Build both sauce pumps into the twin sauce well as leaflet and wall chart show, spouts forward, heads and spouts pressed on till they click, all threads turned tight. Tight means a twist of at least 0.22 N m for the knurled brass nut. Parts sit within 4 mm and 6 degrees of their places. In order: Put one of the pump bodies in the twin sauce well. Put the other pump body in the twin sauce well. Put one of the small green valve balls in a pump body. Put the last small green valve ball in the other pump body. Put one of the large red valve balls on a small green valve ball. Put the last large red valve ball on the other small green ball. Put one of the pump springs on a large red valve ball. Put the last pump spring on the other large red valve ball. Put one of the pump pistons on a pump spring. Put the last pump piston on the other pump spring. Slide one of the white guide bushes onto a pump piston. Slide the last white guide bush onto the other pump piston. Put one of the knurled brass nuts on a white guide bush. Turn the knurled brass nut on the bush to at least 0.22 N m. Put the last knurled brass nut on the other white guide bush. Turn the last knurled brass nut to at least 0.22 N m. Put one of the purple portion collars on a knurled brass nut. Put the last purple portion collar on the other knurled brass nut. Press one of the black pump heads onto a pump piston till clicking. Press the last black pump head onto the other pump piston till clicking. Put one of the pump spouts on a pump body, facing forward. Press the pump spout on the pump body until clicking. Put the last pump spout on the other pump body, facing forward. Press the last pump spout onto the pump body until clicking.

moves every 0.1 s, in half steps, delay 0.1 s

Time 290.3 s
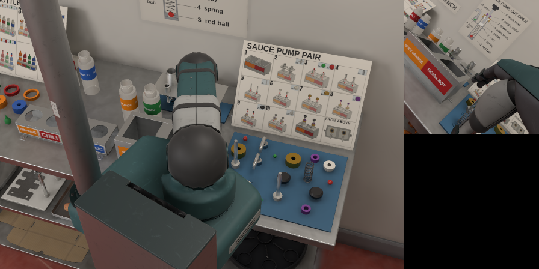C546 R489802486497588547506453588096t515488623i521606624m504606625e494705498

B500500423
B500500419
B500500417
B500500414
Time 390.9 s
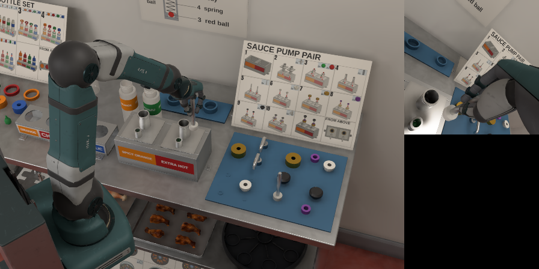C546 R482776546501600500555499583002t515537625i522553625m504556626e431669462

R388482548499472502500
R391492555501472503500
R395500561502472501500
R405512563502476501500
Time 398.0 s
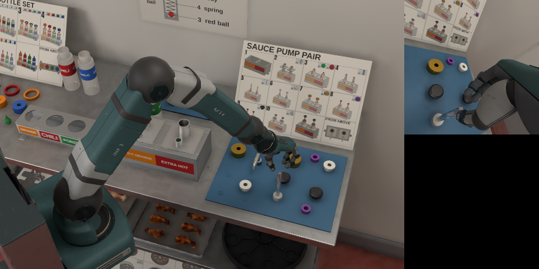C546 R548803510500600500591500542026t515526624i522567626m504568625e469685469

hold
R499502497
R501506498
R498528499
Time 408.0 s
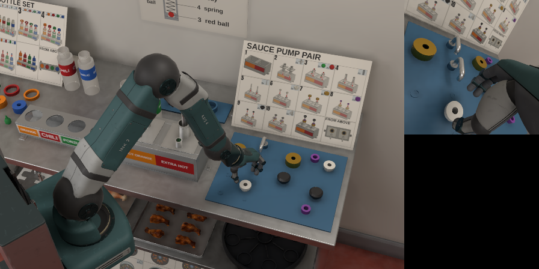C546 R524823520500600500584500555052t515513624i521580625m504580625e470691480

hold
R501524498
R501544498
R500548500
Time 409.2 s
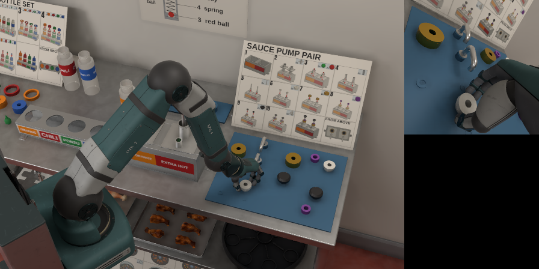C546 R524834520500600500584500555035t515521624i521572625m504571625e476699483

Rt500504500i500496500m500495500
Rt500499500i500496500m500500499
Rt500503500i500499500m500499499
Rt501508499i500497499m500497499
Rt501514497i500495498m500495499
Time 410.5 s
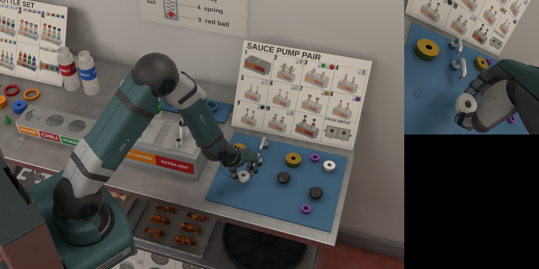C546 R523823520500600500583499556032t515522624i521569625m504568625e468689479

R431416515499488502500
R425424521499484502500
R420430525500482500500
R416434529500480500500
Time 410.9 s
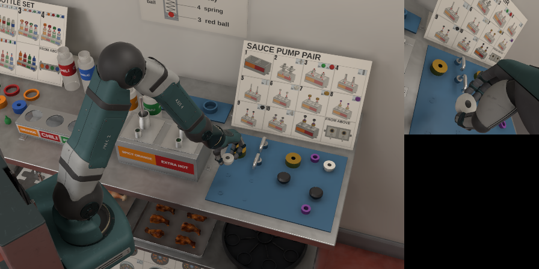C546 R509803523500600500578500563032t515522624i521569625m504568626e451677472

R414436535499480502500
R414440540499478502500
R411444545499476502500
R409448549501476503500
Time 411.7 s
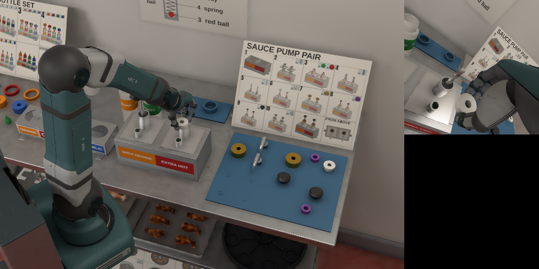C546 R475780539500600500554500584032t515522624i521569625m504568626e428668458

R411464568502474501500
R413470574501474503500
R414478575499474502500
R421490575502478501500
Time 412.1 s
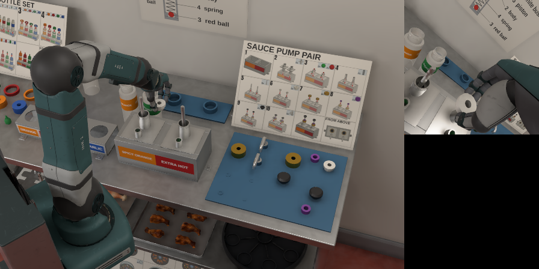C546 R459773552500600500537500593032t515522624i521569625m504568626e425668458

R433500567502482501500
R452514551502488501500
R469522533500492500500
R484518516
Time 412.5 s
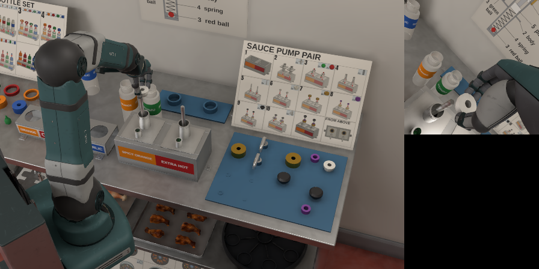C546 R447772565500600500524500597032t515522624i521569625m504568626e425669465

Rt500503500i499499499
R497500501502500501500
hold
hold
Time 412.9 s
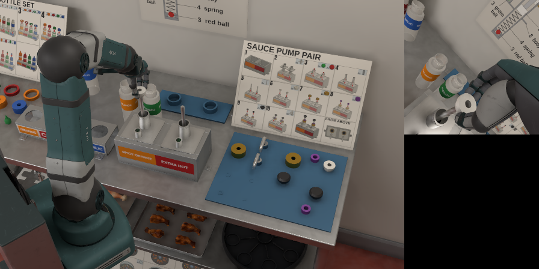C546 R445774567500600500523500597032t515522624i521569625m504568626e426670468

R500506500
R500512500
R500514500501498498500
R500512500
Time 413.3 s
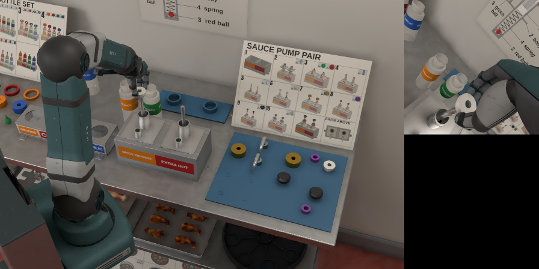C546 R445776567500600500523500597032t515522624i521569625m504568626e426670469

R501514498500500500500
R501520498
R500532500
R500542500
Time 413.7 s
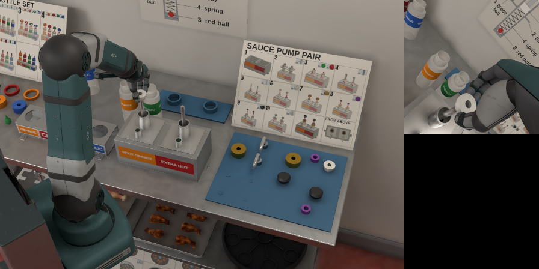C546 R445779567501600501522499597032t515522624i521569625m504568626e426671471

R500552500
R500556500
R500550500
R500540500t499504499i500499500m501498499
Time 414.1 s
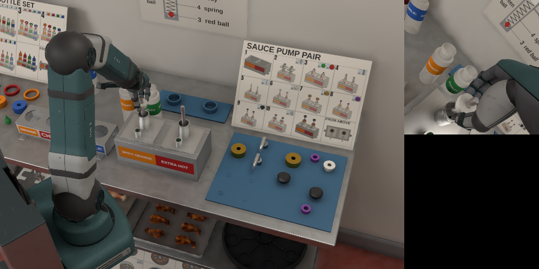C546 R445789567500600501522499597032t515522624i521569625m504568626e428673478

R501528498
R501522498
R500516500
R500514500
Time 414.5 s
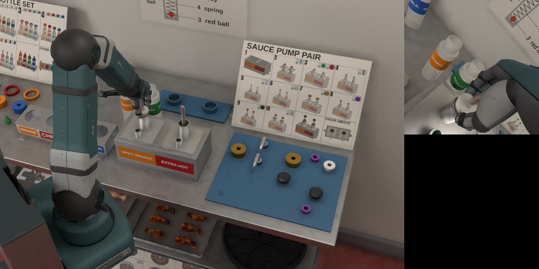C546 R445795567501600501522499597032t514522624i521570625m504569625e429675482

R500508500
hold
hold
Rt500503500
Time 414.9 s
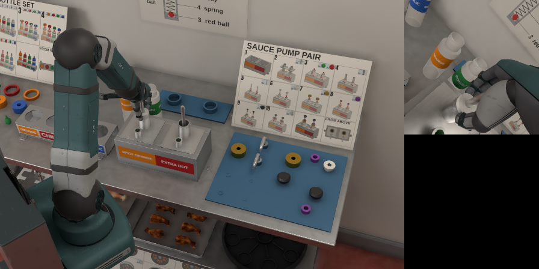C546 R445797567501600501522499597032t514522624i521570625m505569625e429676484

Rt500501500i500499500m500499500
Rt500499500i500501500m500501500
Rt500497500i500504500m500504500
Rt500495500i500506500m500506500
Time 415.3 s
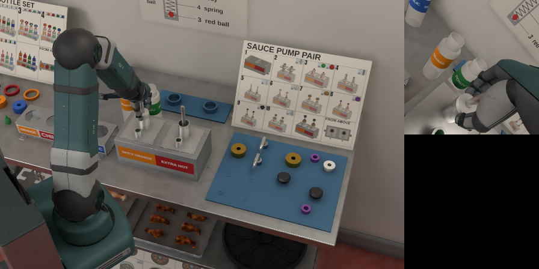C546 R445797567501600501522499597033t514521624i521570625m505569625e429676484

Rt500492500i500508500m500510500
Rt501495500
Rm500505500
hold
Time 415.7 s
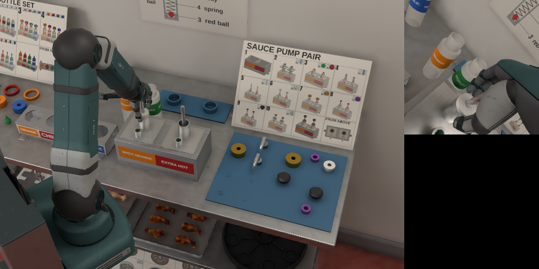C546 R445797567501600501522499597048t514515624i521578625m504578626e429676484

hold
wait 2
R500478500
R500452500t500499500i500502500
R505420499500502500500
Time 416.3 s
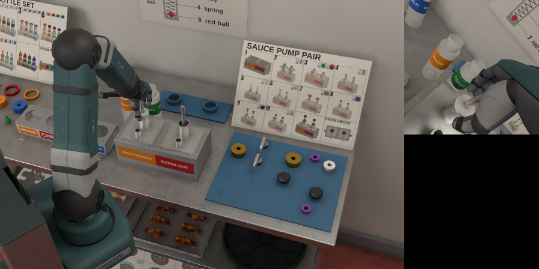C546 R445795567501600501522499597050t515514624i521579625m504580626e429675483

R514402496500504500500
R531398495500506500500
R547404491500510500500
R567418488500516500500m500501500
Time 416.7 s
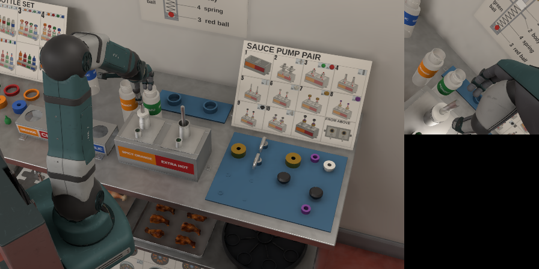C546 R449775566501600501526499597052t515513624i521580625m504580626e427670470

R584436484500520500500
R599458482498522499500
R609474480498524499500
R614490479498524499500
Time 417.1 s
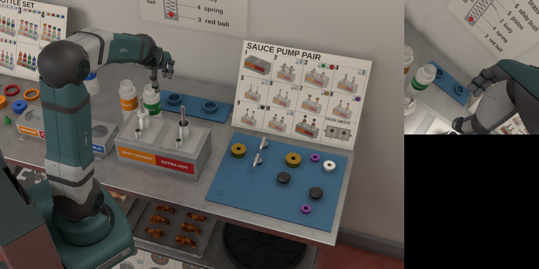C546 R466764563500600501539499592052t515513624i521580625m504580626e427669463

R617504478500524500500
R618514477500524500500
R615520477500524500500
R615526477501522498500
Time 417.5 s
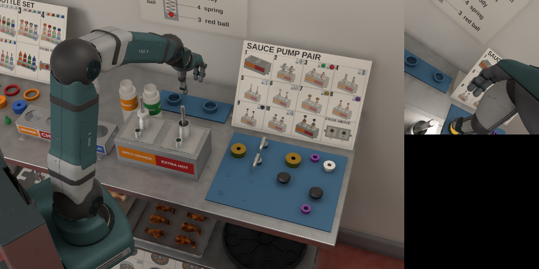C546 R488764558500600500554500584052t515513624i521580625m504581626e432670466

R615532477501520498500
R612538475498520499500
R609540476500520500500
R608542478501518498500
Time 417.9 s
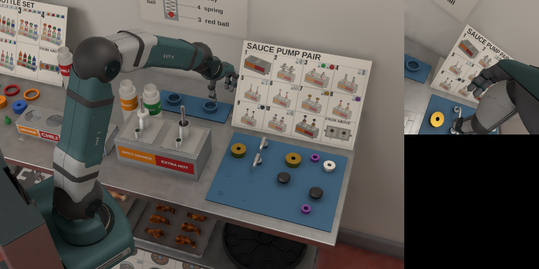C546 R510771554500600500566500575052t515513624i521580625m504581626e442673472

R608544478501516498500
R608548478501516498500
R605552478501516498500
R604552477501514498500
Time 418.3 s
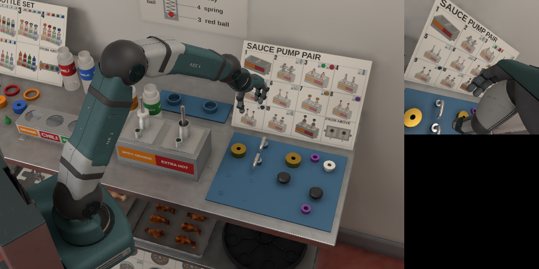C546 R531779550500600500575500566052t515513624i521580625m504581626e454680477

R603554479500514500500
R603556479500514500500
R600560480501512498500
R597560481501512498500
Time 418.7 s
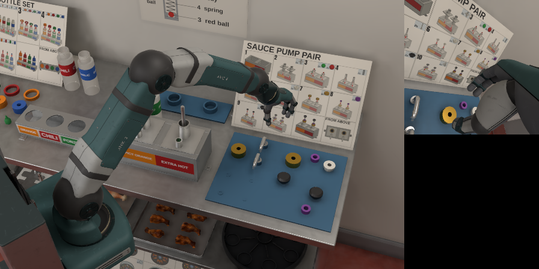C546 R551790546499600500581501558052t515513624i521580625m504581626e467690481

R597562481501512498500
R596564482501510498500
R594566481501510498500
R590570481501510498500
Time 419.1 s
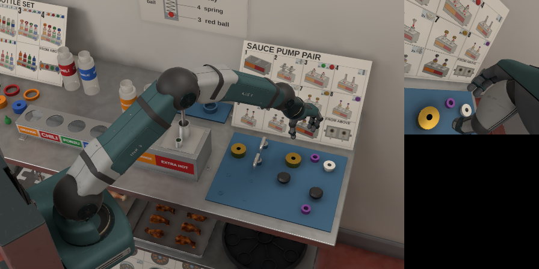C546 R571802542499600500586501552052t515513624i521580625m504581626e481704484

R586572483501508498500
R578572486501506498500
R568568487501506498500
R547558491
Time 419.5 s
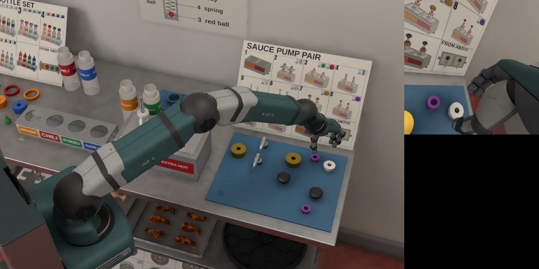C546 R587816539499600500589501546052t515513624i521580625m504581626e492724485

R528546496501502498500
R513526498
hold
hold
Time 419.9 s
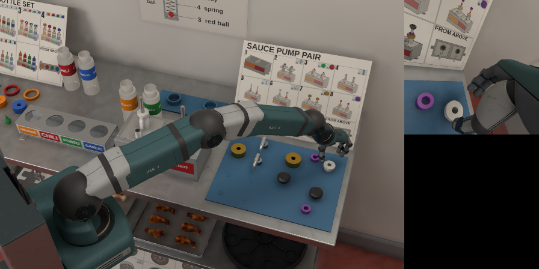C546 R593823538499600500589501545052t515513624i521580625m504581626e496738484

hold
R500524500
R500544500
R500550500
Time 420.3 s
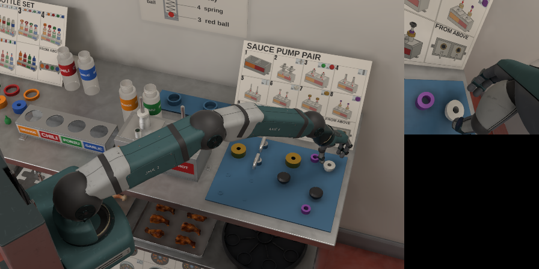C546 R593826537500600500589500545052t515513624i521580625m504581626e496738484

R500536500t500505500i500495501m500495500
R498526499
R500516500t500505500i500495500m500495500
R500510500t500504500i500494500m500495500
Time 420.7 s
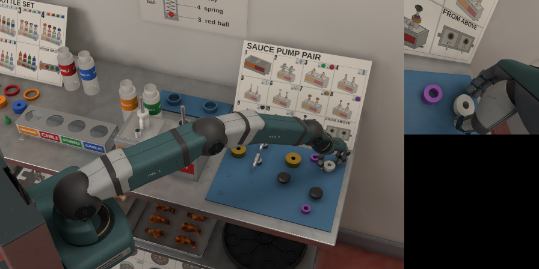C546 R593833538500600500589500545044t515517624i521576626m504576625e496744485

Rt500504500i500494500m500495500
Rm500495500
Rt500504500i500494500m500495500
Rt500504500i500494500m500495500
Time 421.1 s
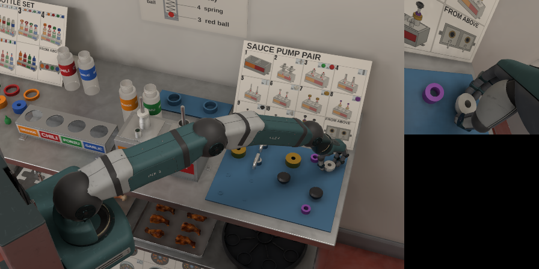C546 R593834538500600500589500545035t515521624i521570626m505571625e497746485

Rt500499500i500498500m500495500
Rm500497500
Rt500506499i500495499m500499499
Rt501513498i500492498m500499499
hold
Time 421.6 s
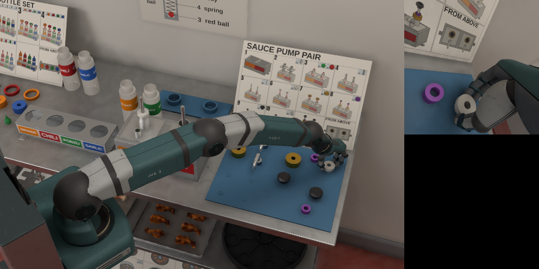C546 R593834538500600500589500545032t515520624i521567626m505567626e497745485

R500498500t501510498m500497499
R500488500t501508498m500497499
R497474501t501507499i500494499
R483456502500498500500m500498500
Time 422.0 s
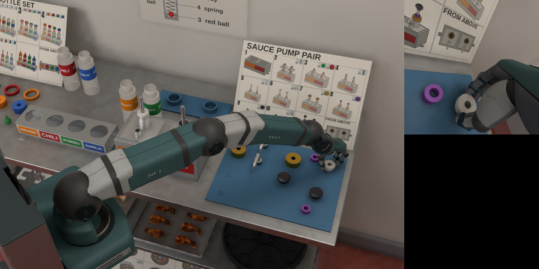C546 R593832538500600500589500545031t515521624i521567626m504567625e496745485

R467444504i500495499
R445434507500496500500t501507499
R424432511500492500500
R411434513500490500500
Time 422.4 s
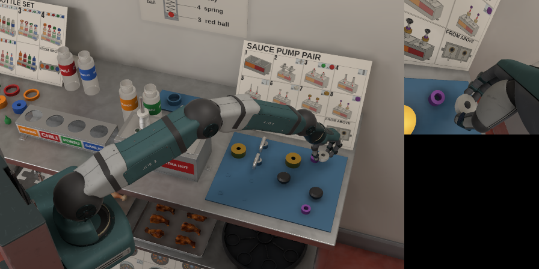C546 R585821539500600501588499547031t515521624i522567626m504567626e493729485

R409436514499490502500
R406440514499490502500
R404442513499490502500
R403444515499490502500
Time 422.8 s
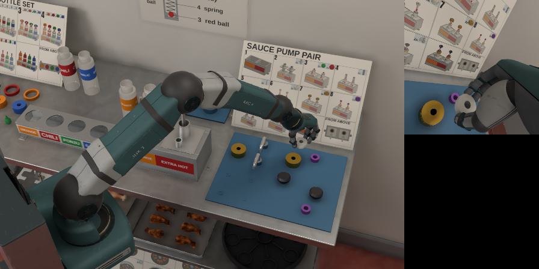C546 R566808541501600500585499553031t515521624i522567626m504567626e483708485

R403446515499490502500
R402446517499488502500
R400448516499488502500
R400450516498488503500
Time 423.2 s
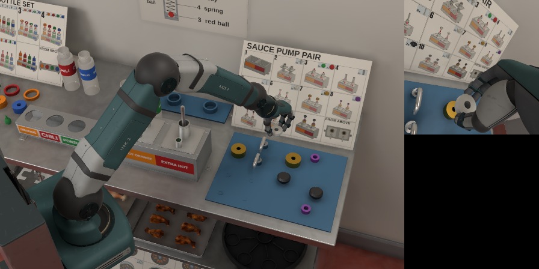C546 R546797544501600501580499560031t515521624i522567626m504567626e470693482

R399450517499486502500
R399452517499486502500
R398454516499484502500
R397456518499484502500
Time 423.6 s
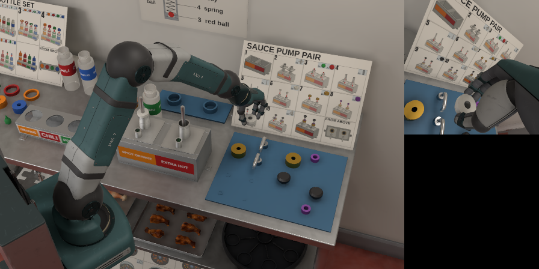C546 R526787547501600501574499567031t515521624i522567626m504567626e457682478

R395456517499484502500
R394458519499482502500
R392458518499480502500
R392462518499480502500
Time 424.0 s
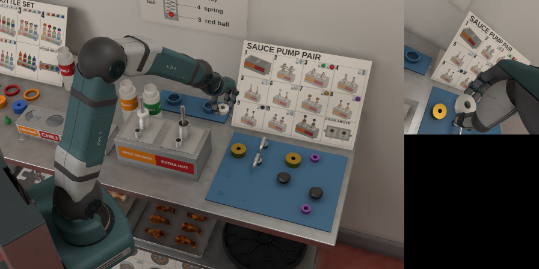C546 R505778550501600500565499576031t515521624i522567626m504567626e444674473

R394468519499480502500
R398478519499480502500
R408488518499482502500
R432502513499486502500
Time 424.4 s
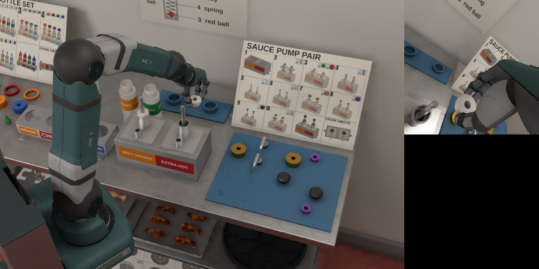C546 R485772553501600500554500584031t515521624i522567626m504567626e434670466

R457512510
R477514507502496501500
hold
hold
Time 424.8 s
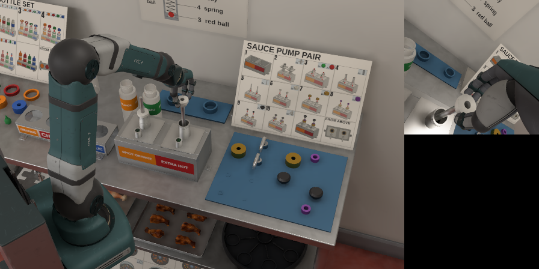C546 R478774555500600501550499587031t515521624i522567626m504567626e431670466

R499498502499500502500
R500500500
R500500500
hold
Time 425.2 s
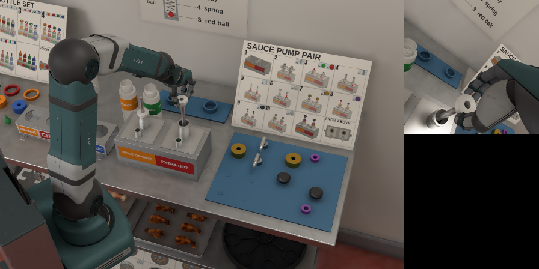C546 R477774555500600500550500587031t515521624i522567626m504567626e431670466

R500504500
R502510501
R502514501
R500514500
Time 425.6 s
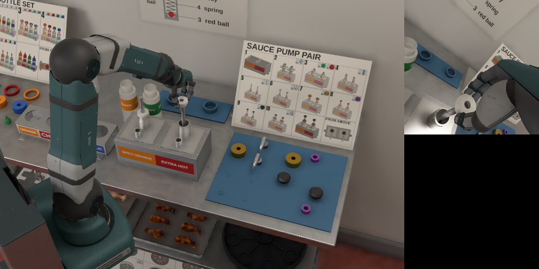C546 R478776555500600500550500587031t515521624i522567626m504567626e432670466

R501516498
R501520498
R500530500
R500542500503500499500
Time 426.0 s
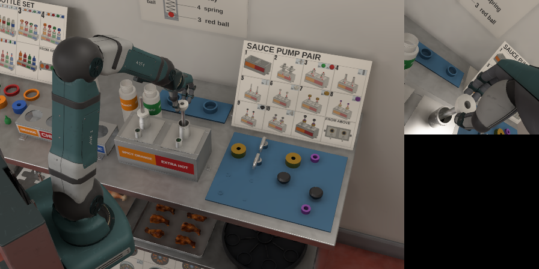C546 R478779555500600500550500587031t515521624i522567626m504567626e433671468

R500554500
R500556500500500500500
R500550500
R501540498
